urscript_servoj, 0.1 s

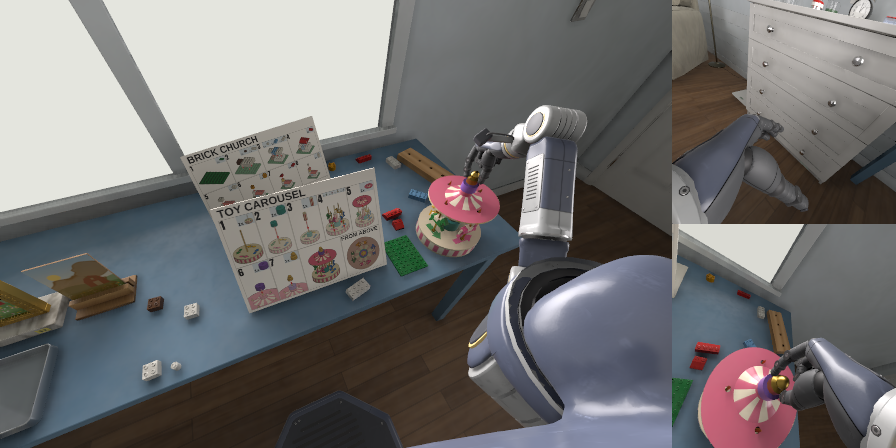R joints 69 53 -30 78 36 -87 -10, 476 -577 1008, 1 0 -100, 94 -35 1, 5, tips 1 31 125, 30 56 125, 7 45 70, -10 42 61, -22 41 55. L joints -42 -37 2 67 -28 -84 -134, 45 438 629, 37 67 -64, 87 -49 0, 96, tips 15 12 123, 21 -106 124, 4 -106 125, -13 -107 122, -28 -104 102. Torso joints 607. Base. Head -22 50. Camera 103 -30 1464, 60 -24 -77, -37 -93 0
servoj([1.1995, 0.9318, -0.5222, 1.3572, 0.6364, -1.5138, -0.1728]) # right
rq_move(243) # right
set_thumb([0.001, 0.031, 0.125]) # right
set_index([0.030, 0.056, 0.125]) # right
set_middle([0.007, 0.045, 0.070]) # right
set_ring([-0.010, 0.042, 0.061]) # right
set_little([-0.022, 0.041, 0.055]) # right
servoj([-0.7355, -0.6532, 0.0280, 1.1749, -0.4903, -1.4713, -2.3350]) # left
rq_move(0) # left
set_thumb([0.015, 0.012, 0.123]) # left
set_index([0.021, -0.106, 0.124]) # left
set_middle([0.004, -0.106, 0.125]) # left
set_ring([-0.013, -0.107, 0.122]) # left
set_little([-0.028, -0.104, 0.102]) # left
set_torso([0.607])
set_base([0.000, 0.000, 0.0000])
set_head([-0.3785, 0.8746])

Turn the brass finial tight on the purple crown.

rq_move(255) # right
set_thumb([0.013, 0.040, 0.124]) # right
set_index([0.023, 0.043, 0.121]) # right
set_middle([0.007, 0.045, 0.069]) # right
set_little([-0.021, 0.041, 0.055]) # right
set_base([0.000, 0.000, 0.0003])
